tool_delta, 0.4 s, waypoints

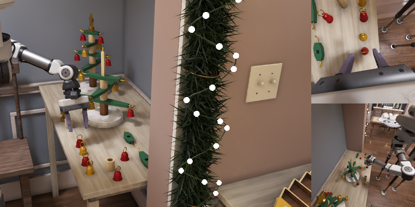R -280 715 1328, 20 92 -33, -86 1 -50, 56. Base. Camera 800, 2 41 91, 100 -4 0

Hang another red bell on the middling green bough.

R479500563500499500500 B500500500
